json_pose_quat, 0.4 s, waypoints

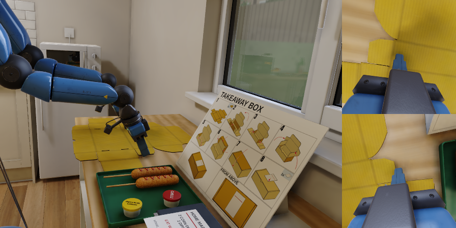R 644 -210 19, 39 -1 -92, 0 -100 1, 0. L 648 104 19, 40 0 -92, 0 -100 -1, 0. Base. Camera 373 -1096 417, 36 89 -26, 93 -36 7
{"right": {"position": [0.644, -0.210, 0.019], "rotation": [0.005, 0.980, -0.001, 0.200], "gripper": 0.000}, "left": {"position": [0.648, 0.104, 0.019], "rotation": [0.002, -0.979, 0.001, -0.206], "gripper": 0.000}, "base": [0.000, 0.000, 0.000]}

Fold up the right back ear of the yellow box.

{"right": {"position": [0.647, -0.200, 0.044], "rotation": [0.002, 0.980, -0.001, 0.198]}, "left": {"position": [0.646, 0.104, 0.006], "rotation": [0.000, -0.980, 0.001, -0.200]}}
